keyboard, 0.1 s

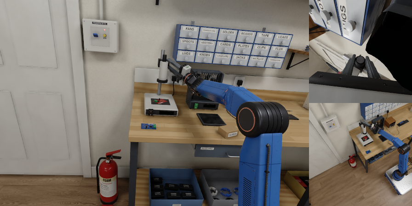R 111 231 1204, -66 -33 67, -3 91 41, 38. Camera 508, 3 40 92, 100 -8 0

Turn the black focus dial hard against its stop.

> f1 k4 x18
